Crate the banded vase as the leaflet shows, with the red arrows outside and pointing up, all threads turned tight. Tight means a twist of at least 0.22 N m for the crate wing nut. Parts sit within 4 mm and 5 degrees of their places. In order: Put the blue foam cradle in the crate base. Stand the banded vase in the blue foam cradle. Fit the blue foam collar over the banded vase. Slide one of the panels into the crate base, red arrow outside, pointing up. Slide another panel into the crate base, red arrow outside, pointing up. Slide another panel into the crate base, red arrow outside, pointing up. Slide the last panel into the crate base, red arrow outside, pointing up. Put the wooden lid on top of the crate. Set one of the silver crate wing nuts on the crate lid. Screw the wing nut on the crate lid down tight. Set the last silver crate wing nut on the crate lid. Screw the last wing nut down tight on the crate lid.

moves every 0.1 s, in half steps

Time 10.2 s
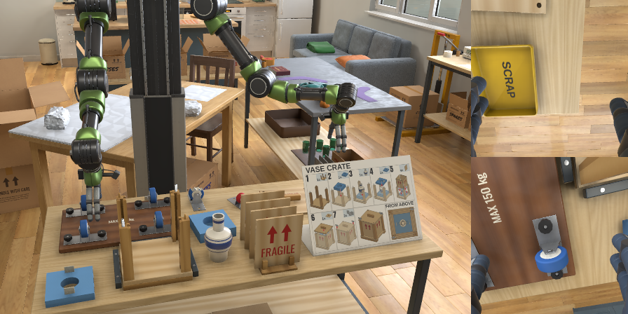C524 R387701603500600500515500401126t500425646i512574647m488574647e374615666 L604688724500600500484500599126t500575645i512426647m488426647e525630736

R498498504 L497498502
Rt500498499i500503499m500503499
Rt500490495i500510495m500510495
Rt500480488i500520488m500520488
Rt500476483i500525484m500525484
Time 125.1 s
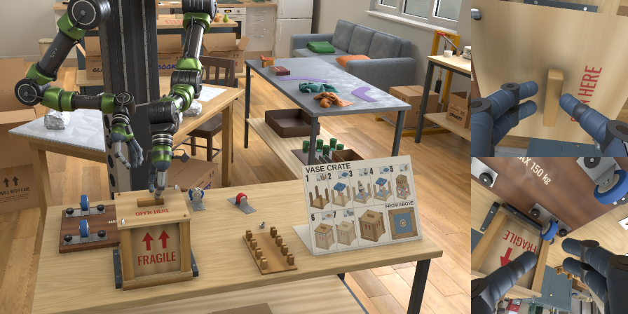C524 R409684647535584460549520585026t500478645i512521647m488521646e312628688 L444672578484599498531503405026t500521646i512478647m488478646e455618681

R520568577528500523500 L621490584500480496500
R520568577530500524500 L627498590501476495500m500498500
R519570575531500526500 L628504592501474495500
R518570573531500526500 L627506590503470494500
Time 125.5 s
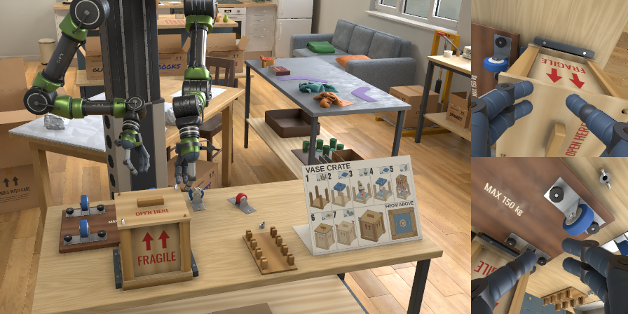C524 R412696660523594474547513588026t500478645i512521647m488521646e321634681 L465672592486599496543502410035t500526646i512475647m488475646e462630694

R518570573530498527500 L627508590503470494500
R518570573530498527500 L626518588503468494500
R518572573529498525500 L625530587503468494500
R518572573528500523500 L620548582505468492500
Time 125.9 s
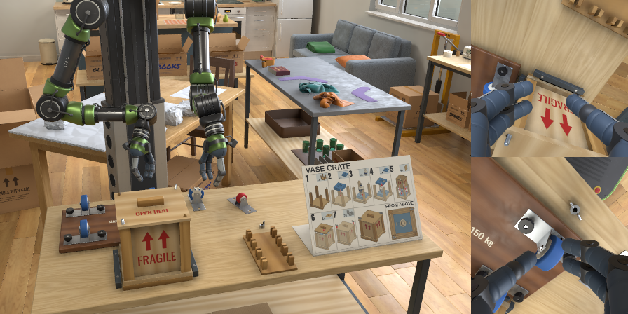C524 R414707671509599489544505589026t500478645i512521647m488521646e331640679 L485676606490599495559502419035t500526646i512474647m488474646e467637705

R518572570524500521500 L614564579505468492500
R513572557519500517500 L605582575505468492500
R509570543 L597596571505468492500
R504560526508500505500 L589606564503468494500
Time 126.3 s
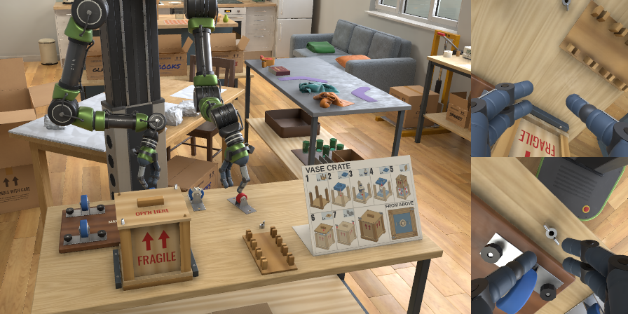C524 R416719680500600499544501590026t500478645i512521647m488521646e341644679 L502689617495600497572502431035t500526646i512474647m488474646e471642714

R502548515 L584612560503470494500
R500530507 L583616558504470495500
R499516503 L583616558504472495500
L580614557504474495500
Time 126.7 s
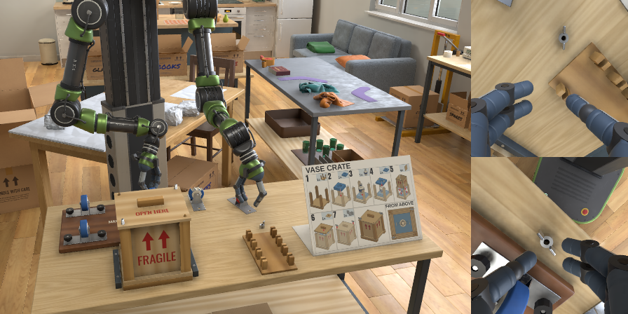C524 R416724681500600500544500590026t500478645i512521647m488521646e343645680 L514705625497600498582501442035t500526646i512474647m488474646e473643718

L576610555504476495500
L565594548502480496500
L550574538502486496500
L531546526501492497500
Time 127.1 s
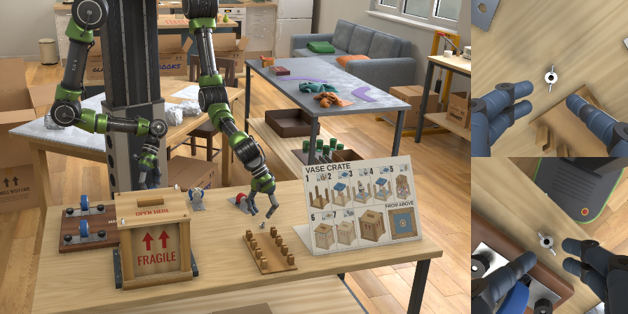C524 R416724681500600500544500590026t500478645i512521647m488521646e343645680 L526723634499600500588501453035t500526646i512474647m488474646e476642718

hold
hold
hold
hold
R498516501498498501500
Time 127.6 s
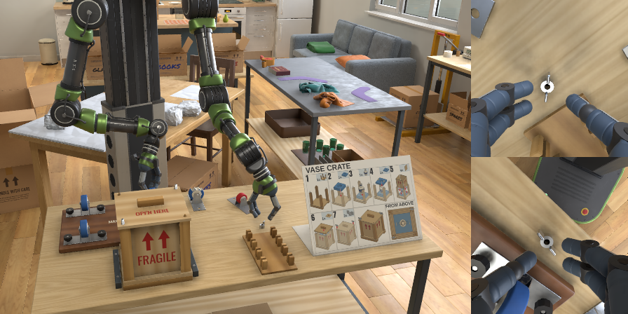C524 R416724681500600500544500590026t500478645i512521647m488521646e343645680 L527725635500600500589500454035t500526646i512474647m488474646e477642718

R497534502
R497542502
R497542502500498500500
R498536501
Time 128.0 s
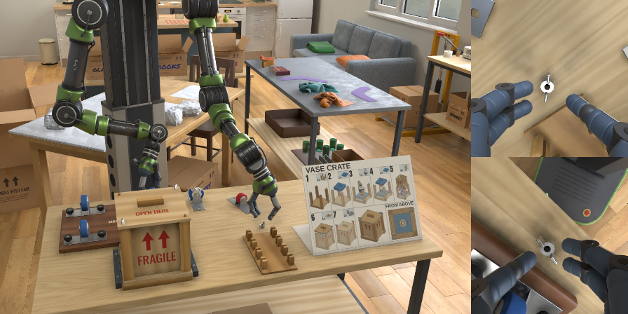C524 R416729681500600500543501590026t500478645i512521647m488521646e344645680 L527725635500600500589500454035t500526646i512474647m488474646e477642718

R499530503
R499520503
hold
hold
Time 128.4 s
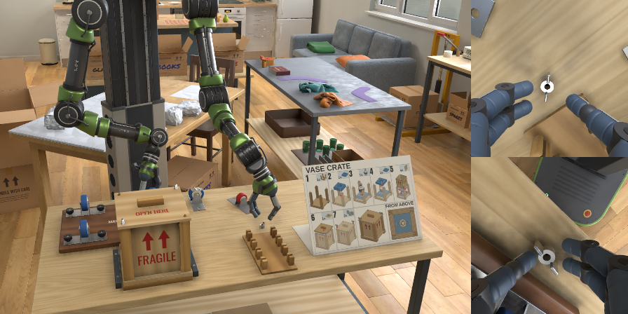C524 R416734681500600500543500590026t500478645i512521647m488521646e346646680 L527725635500600500589500454035t500526646i512474647m488474646e477642718

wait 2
Rt500504500i500495500m500496500
hold
Ri500495500m500496500
Rt500504500i500495500m500495500
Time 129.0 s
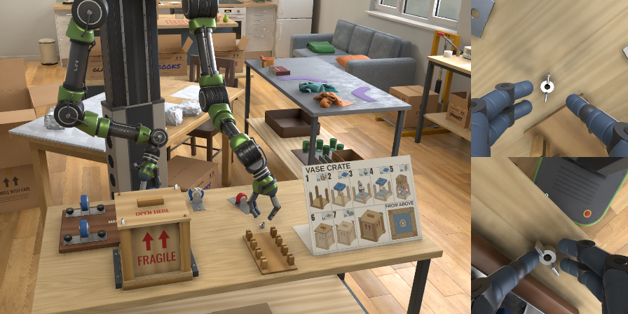C524 R416734681500600500543500590019t500481645i512517647m488518646e346646680 L527725635500600500589500454035t500526646i512474647m488474646e477642718

Rt500504500i500495500
Rt500504500i500495500m500495500
Rt500504500i500495500m500495500
Rt500504500i500495500m500495500
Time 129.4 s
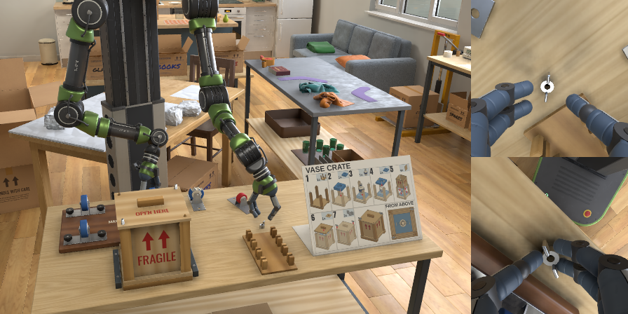C524 R416734681500600500543500590011t500485645i512512647m488514647e346646680 L527725635500600500589500454035t500526646i512474647m488474646e477642718

Rt500499500i500495500m500501500
Ri500494500m500501500
Rt500505498i500497498m500495498
Rt500511496i500495497m500491497
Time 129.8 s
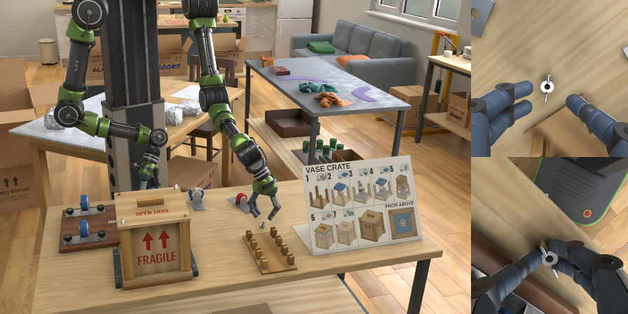C524 R416734681500600500543500590010t500483646i512509647m488514647e346646680 L527725635500600500589500454035t500526646i512474647m488474646e477642718

Rt500510497i500497498m500493498
Rt500509497i500496498m500493498
Ri500495498m500492497
Rm500491497
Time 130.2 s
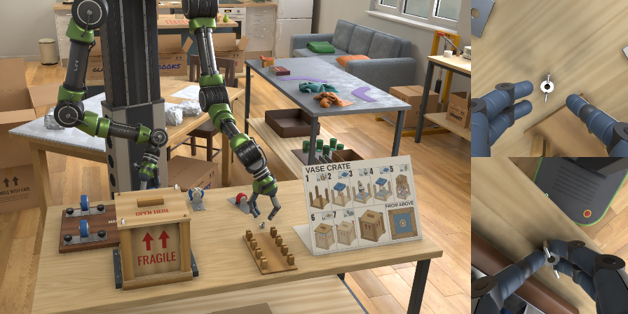C524 R416734681500600500543500590007t500487645i512509646m488513647e346646680 L527725635500600500589500454035t500526646i512474647m488474646e477642718

hold
hold
R498484501 L498498501
R497466499 L497496499
R490436492500504500500
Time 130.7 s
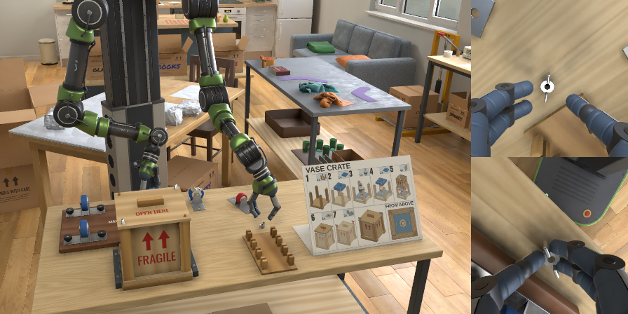C524 R416733681500600500543500590006t500487645i512508646m488513647e345645680 L527725635500600500589500454035t500526646i512474647m488474646e477642718

R481410483500508500500t500508497m500490496
R468386470500514500500t500509497i500494498
R458372460499520498500t500510496i500493497m500489495
R451364452500522496500t500511495m500488495
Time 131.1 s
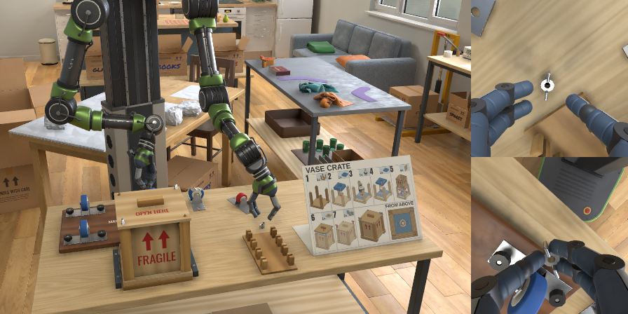C524 R412716677500600500548500587006t500487645i512508646m488513647e337643681 L527724635500600500589500454035t500526646i512474647m488474646e477642718

R446362448499520491500i500493497
R445362446497520488500
R445364442495520487500
R451368432493524492500
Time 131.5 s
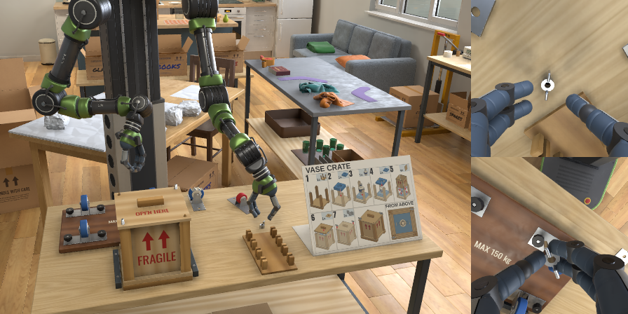C524 R404694668506600500558497581005t500488644i512508646m488513647e325637690 L527724635500600500589500454035t500526646i512474647m488474646e477642718

R456380417494528497500 L501498502
R469406395495534503500
R479434378497538506500
R494460360499538505500
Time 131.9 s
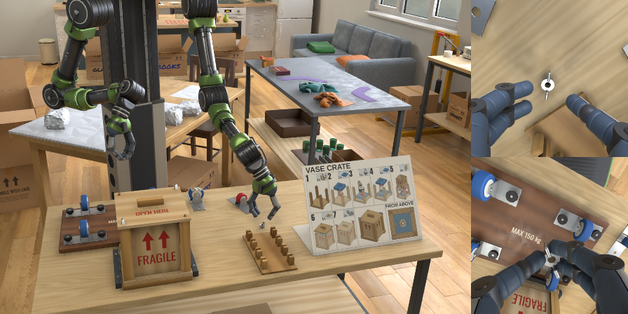C524 R398679655507600497569498572005t500488644i512507646m488513647e333638707 L527724635500600500589500454035t500526646i512474647m488474646e477642717

R507478350498536504500
R515488345496534500500
R522492343493532500500
R527492345490530499500
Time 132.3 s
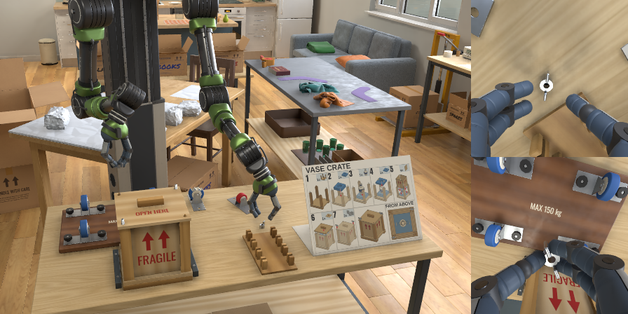C524 R400675632505600495582499557005t500488644i512507646m488513647e358647702 L527724635500600500589500454035t500526646i512474647m488474646e477642718

R533490346489528497500
R537488346488526495500
R538486348488526495500t500510496m500487494
R539486349490528494500
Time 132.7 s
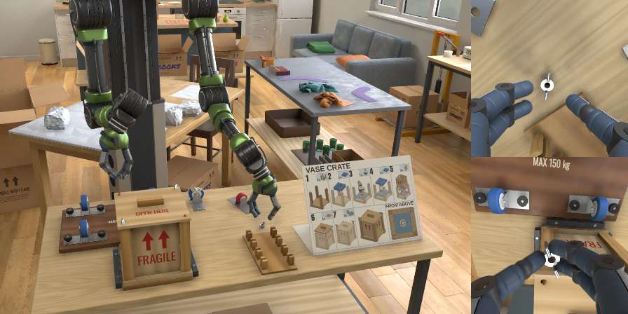C524 R407674604505599489591500542005t500488644i512507646m488513647e374650684 L527724635500600500589500454035t500526646i512474647m488474646e477642718

R539486349492528495500
R539488349494528494500
R539488349496528493500
R537488350499528494500
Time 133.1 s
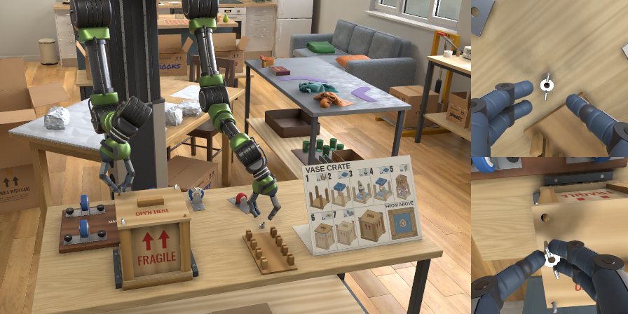C524 R413672579506599485596498527005t500488644i512507646m488513646e386646663 L527724634500600500589500454035t500526646i512474647m488474646e477642718

R538486352501530495500
R537488358511534496500
R534492369520538498500
R526504399523534500500
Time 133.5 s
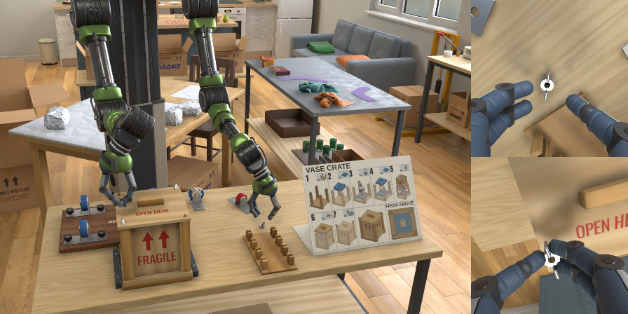C524 R420671555506599489599495509005t500488644i512507646m488513646e396634639 L527724635500600500589500454035t500526646i512474647m488474646e477642718

R515514435520526502500
R508516470514516504500
hold
R501502502
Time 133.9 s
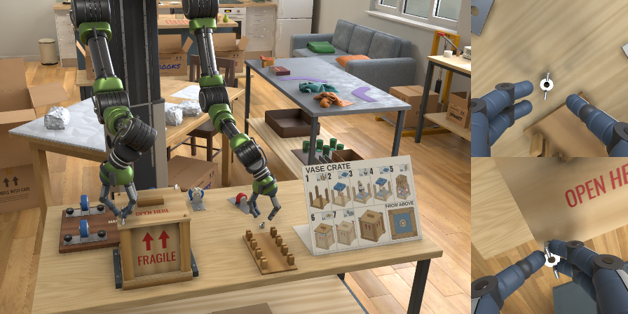C524 R422673547503600498600496497005t500488644i512507646m488513646e401623626 L527724634500600500589500454035t500526646i512474647m488474646e477642718

hold
hold
hold
hold
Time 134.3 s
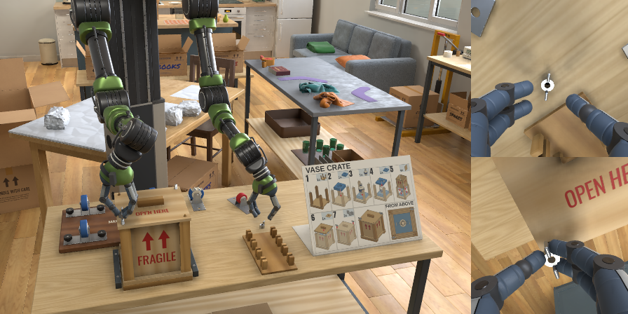C524 R422673547503600498600497497005t500488644i512507646m488513646e401622626 L527724635500600500589500454035t500526646i512474647m488474646e477642718

hold
R499502503500498500500
R499506505
R500510504502496499500
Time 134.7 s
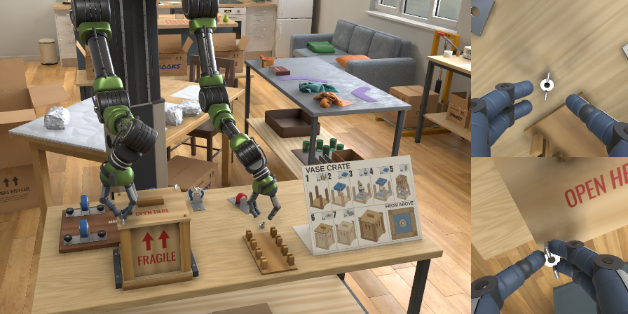C524 R422674547503600498600497497005t500488644i512507646m488513646e401622626 L527724634500600500589500454035t500526646i512474647m488474646e477642718

R500512504
R499514503
R499514503500500500500
R499514503
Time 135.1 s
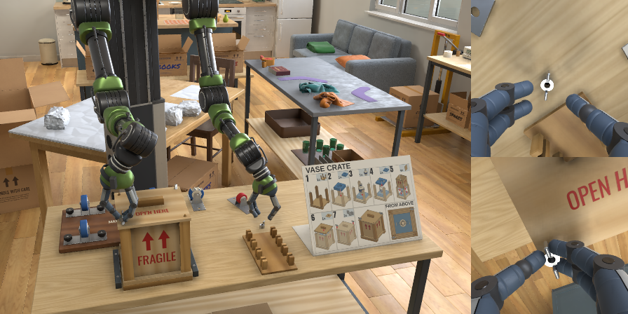C524 R422676547504600499600496498005t500488644i512507646m488513646e401622626 L527724634500600500589500454035t500526646i512474647m488474646e477642718

R499512503
R499512503
hold
R499498503i500495498m500486494
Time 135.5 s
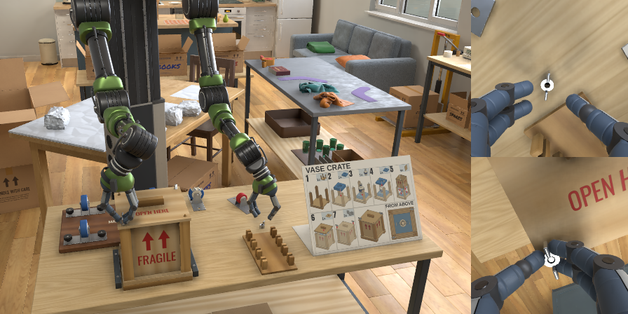C524 R422678547504600499600496498005t500487644i512507646m488512646e401622626 L527724635500600500589500454035t500526646i512474647m488474646e477642718

hold
hold
hold
hold
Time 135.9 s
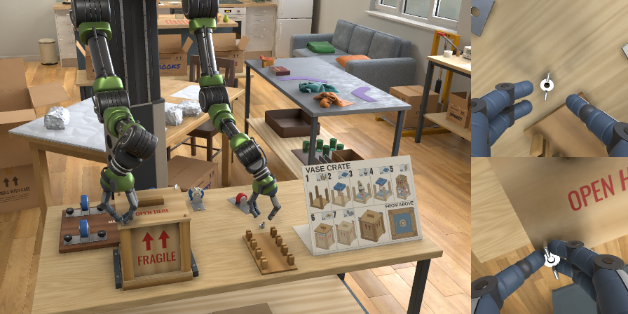C524 R422678547504600499600496498005t500487644i512507646m488512646e401622626 L527724634500600500589500454035t500526646i512474647m488474646e477642718

hold
R501498502500500504500t500507498i500497499m500490496
R501500502502500508500t500502499i500499499m500497499
R501500502503500512500t500499500i500501500m500501500
R501500502501500513500t500498500i500502500m500502500
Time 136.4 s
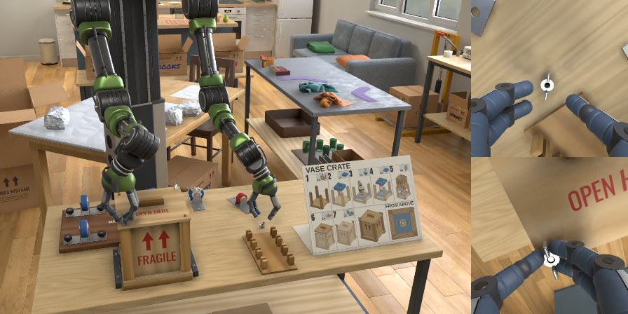C524 R423678547501600500600499498006t500486645i512507646m488513646e402621625 L527724635500600500589500454035t500526646i512474647m488474646e477642718

R504500502500500516500t500497500i500504500m500504500
R504498502499498519500t500496500i500506500m500505500
R505496501499482519500t500485500i500520501m500515500
R506494503498466517500i500522500
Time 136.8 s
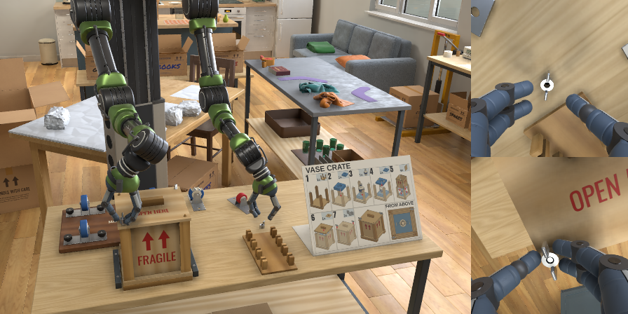C524 R423678547492600500600508499014t500482645i512512646m488517646e405618624 L527724634500600500589500454035t500526646i512474647m488474646e477642718

R506492506500452512500t500490500i500516500
R505490509499446505500i500507500
R505492509499444503500
R504494511498444501500
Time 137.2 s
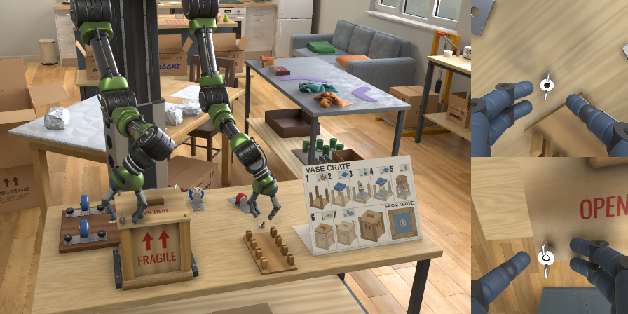C524 R424677547487599497596514524041t500471645i512530646m488529646e405624630 L527724634500600500589500454035t500526646i512474647m488474646e477642718

R501498525500448500500
R502500543500452500500
R509500551500466500500
R523498547
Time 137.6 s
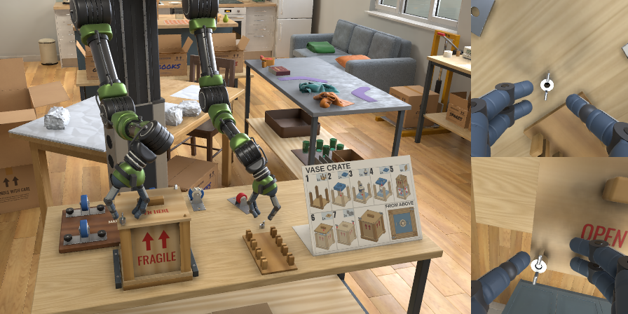C524 R425677552488599493584514552042t500471645i512530646m488529646e401632639 L527724634500600500589500454035t500526646i512474647m488474646e477642718

R534498531
R543498514
R546500496t500501500
R542500480t500502500
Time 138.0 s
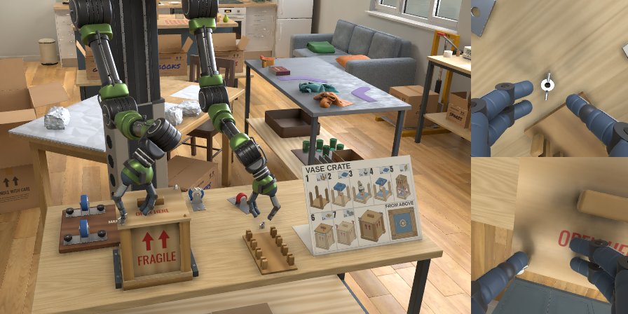C524 R430677555488599492582514555044t500468645i512530646m488529646e403632641 L527724634500600500589500454035t500526646i512474647m488474646e477642718

R529498467t500503500
R514498457
R491498454
R474498460
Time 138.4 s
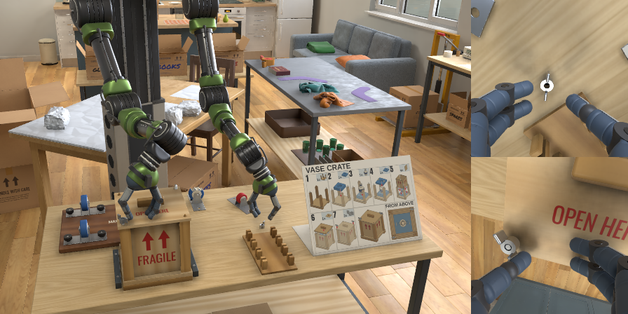C524 R434677550488599493582514555040t500472645i512530646m488529646e407627635 L527724635500600500589500454035t500526646i512474647m488474646e477642718

R459498473
R452498489t500497501
R451500511
R458500527t500495501
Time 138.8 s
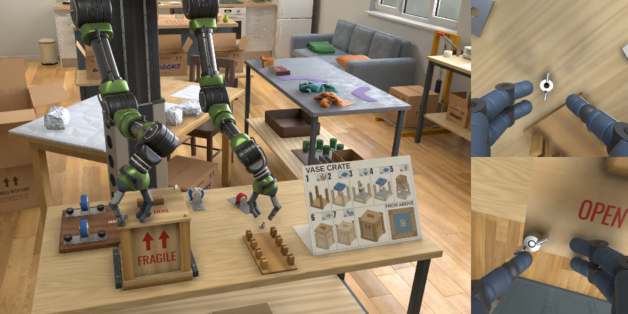C524 R428677546488599492582514555040t500473645i512530646m488529646e404628634 L527724634500600500589500454035t500526646i512474647m488474646e477642718

R470500541
R487498549t500496500
R506498550t500498500
R524498544
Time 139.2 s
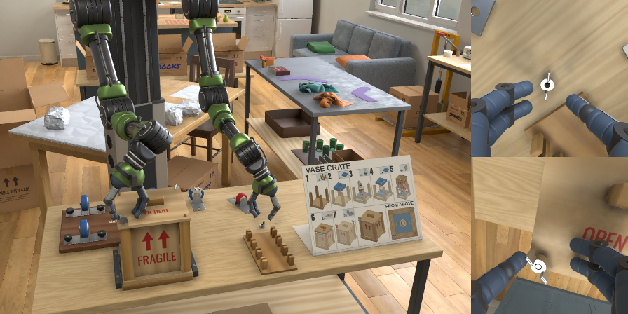C524 R424677552488599492582514555045t500467646i512530646m488529646e401633640 L527724634500600500589500454035t500526646i512474647m488474646e477642718

R538498529t500501500
R546500515t500503499
R546498496
R541498478t500505499
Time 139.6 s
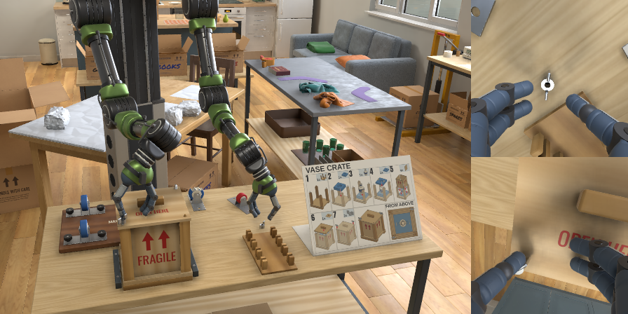C524 R430678555488599492583514555047t500465646i512530646m488529646e403632641 L527724634500600500589500454035t500526646i512474647m488474646e477642718

R530498464t500506499
R513498455t500505500
R493498453
R474498460
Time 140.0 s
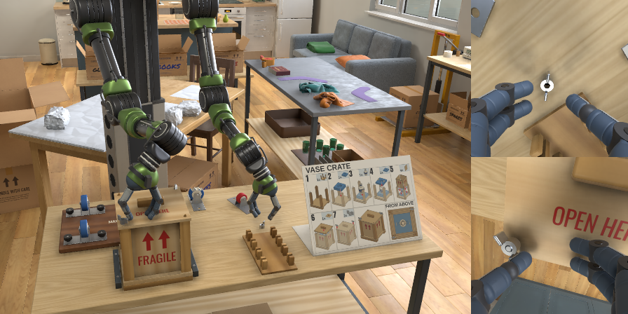C524 R434678549488599493583514555039t500473645i512530646m488529646e407627635 L527724635500600500589500454035t500526646i512474647m488474646e477642718

R460498475
R451498492t500497501
R451500511t500496501
R456500528t500494501
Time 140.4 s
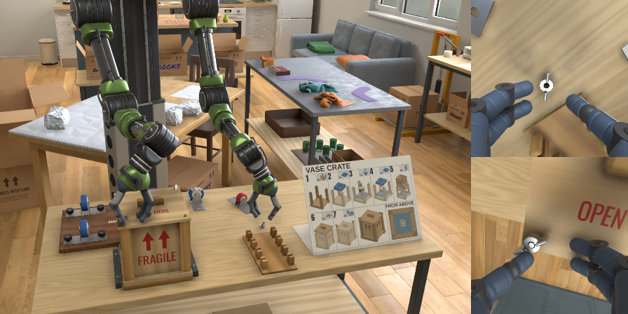C524 R428677546488599492582514555038t500474645i512530646m488529646e404628634 L527724635500600500589500454035t500526646i512474647m488474646e477642718

R469500542t500494501
R485500550
R507498552t500497500
R525498543
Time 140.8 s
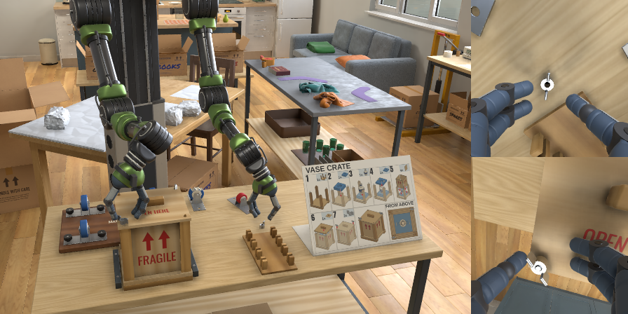C524 R424678552488599492582514555045t500467646i512530646m488529646e400633640 L527724634500600500589500454035t500526646i512474647m488474646e477642718

R540498528t500501499
R547500512t500503499
R545498494t500505499
R538498478t500506499
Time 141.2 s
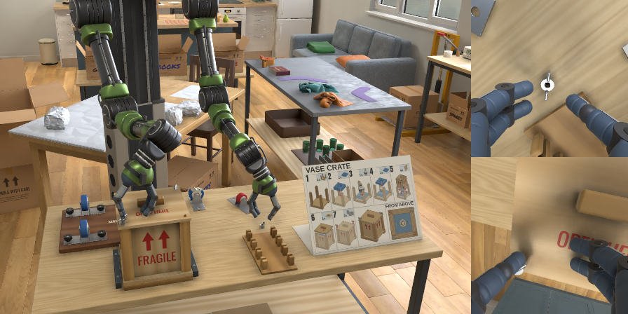C524 R431678555488599493583514555047t500465646i512530646m488529646e403632641 L527724634500600500589500454035t500526646i512474647m488474646e477642718

R525498464
R510498454t500505500
R491498454
R474498460
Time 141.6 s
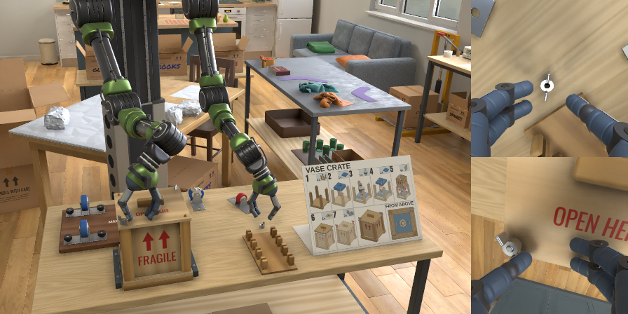C524 R434678549488599493583514555039t500473645i512530646m488529646e407627635 L527724635500600500589500454035t500526646i512474647m488474646e477642718

R458500476
R449500493t500497501
R450498513502500496500t500495501
R454498529503500494500t500494501
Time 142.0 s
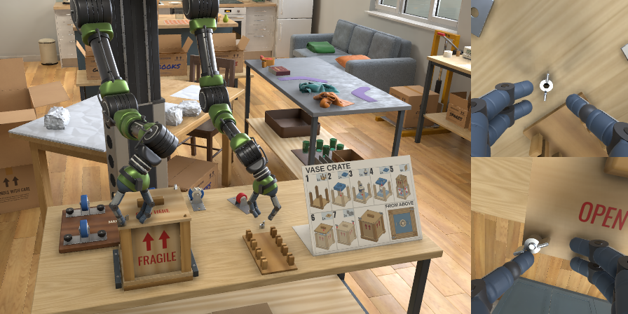C524 R428678546489599493582514555038t500474645i512530646m488529646e404628634 L527724634500600500589500454035t500526646i512474647m488474646e477642718

R470498543t500494501
R486498552t500495500
R509498551502500499500t500497500
R527498542
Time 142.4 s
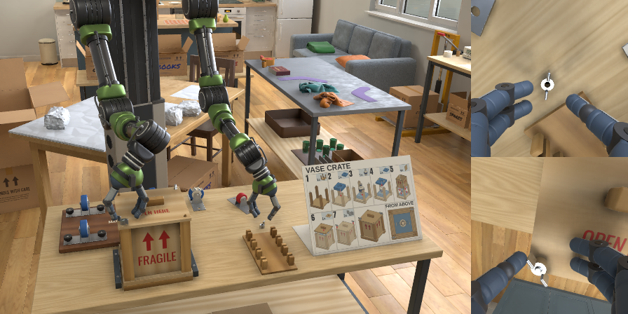C524 R424678553491599494583511555046t500466646i512530646m488529646e400633640 L527724634500600500589500454035t500526646i512474647m488474646e477642718

R541498527500498500500t500502500
R547498512500492500500
R542498496500478500500t500505499
R532498483500462500500t500506499
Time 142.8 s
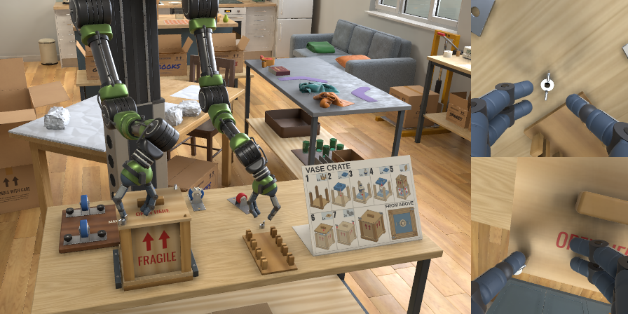C524 R430678555491599494582511557047t500465646i512530646m488529646e402633641 L527724634500600500589500454035t500526646i512474647m488474646e477642718

R514498473500450500500t500506499
R497498467500446500500t500505499
R475500466500444500500t500502500
R458500471499444498500
